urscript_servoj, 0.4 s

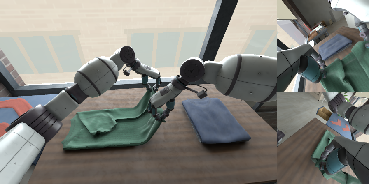R joints 102 59 -89 117 101 -60 -36, 567 -148 1000, 0 -10 -100, 0 100 -10, 0, tips 23 50 151, 30 71 154, 6 70 154. L joints 83 15 -56 76 86 -71 -43, 768 -139 1001, 1 -14 -99, 0 99 -14, 0, tips 24 -50 152, 31 -71 155, 6 -69 153. Torso joints 497. Base. Head -5 40. Camera 190 -8 1473, 76 -7 -64, -9 -100 0
servoj([1.7877, 1.0213, -1.5553, 2.0498, 1.7618, -1.0481, -0.6283]) # right
rq_move(255) # right
set_thumb([0.023, 0.050, 0.151]) # right
set_index([0.030, 0.071, 0.154]) # right
set_middle([0.006, 0.070, 0.154]) # right
servoj([1.4513, 0.2666, -0.9855, 1.3309, 1.5081, -1.2401, -0.7464]) # left
rq_move(255) # left
set_thumb([0.024, -0.050, 0.152]) # left
set_index([0.031, -0.071, 0.155]) # left
set_middle([0.006, -0.069, 0.153]) # left
set_torso([0.497])
set_base([0.000, 0.000, 0.0000])
set_head([-0.0883, 0.6988])

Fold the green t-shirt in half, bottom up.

servoj([1.8584, 0.8674, -1.5511, 2.0545, 1.7172, -1.0860, -0.4317]) # right
set_thumb([0.025, 0.072, 0.142]) # right
set_index([0.029, 0.054, 0.147]) # right
set_middle([0.006, 0.062, 0.150]) # right
servoj([1.4494, 0.3891, -0.9224, 1.4033, 1.6105, -1.2850, -0.7805]) # left
set_thumb([0.024, -0.071, 0.143]) # left
set_index([0.029, -0.051, 0.147]) # left
set_middle([0.006, -0.063, 0.150]) # left
